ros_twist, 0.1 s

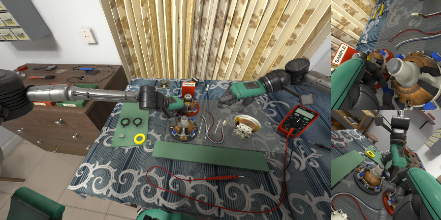R 543 -75 106, -9 33 -94, -26 90 34, 22, tips 17 21 106, 17 73 108, 6 44 74, -10 40 66, -22 39 59. L 517 119 38, 12 7 -99, -81 58 -6, 2, tips 18 -34 106, 19 -57 108, 7 -45 63, -10 -42 56, -22 -42 51. Base. Head 18 36. Camera 172 27 473, 63 25 -73, 30 -95 -6

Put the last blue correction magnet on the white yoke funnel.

right_twist: {linear: {x: 0.000, y: 0.000, z: 0.000}, angular: {x: 0.00, y: 0.00, z: 0.00}}
right_gripper: {position: 0.022}
right_thumb: {thumb_x: 0.000, thumb_y: 0.000, thumb_z: 0.000}
right_index: {index_x: 0.000, index_y: 0.000, index_z: 0.000}
right_middle: {middle_x: 0.000, middle_y: 0.000, middle_z: 0.000}
right_ring: {ring_x: 0.000, ring_y: 0.000, ring_z: 0.000}
right_little: {little_x: 0.000, little_y: 0.000, little_z: 0.000}
left_twist: {linear: {x: -0.003, y: 0.000, z: -0.006}, angular: {x: 0.07, y: -0.09, z: 0.01}}
left_gripper: {position: 0.000}
left_thumb: {thumb_x: 0.000, thumb_y: 0.000, thumb_z: 0.000}
left_index: {index_x: 0.000, index_y: 0.000, index_z: 0.000}
left_middle: {middle_x: 0.000, middle_y: 0.000, middle_z: 0.000}
left_ring: {ring_x: 0.000, ring_y: 0.000, ring_z: 0.000}
left_little: {little_x: 0.000, little_y: 0.000, little_z: 0.000}
cmd_vel: {linear: {x: 0.000, y: 0.000}, angular: {z: 0.00}}
head: {pan: 0.00, tilt: 0.00}
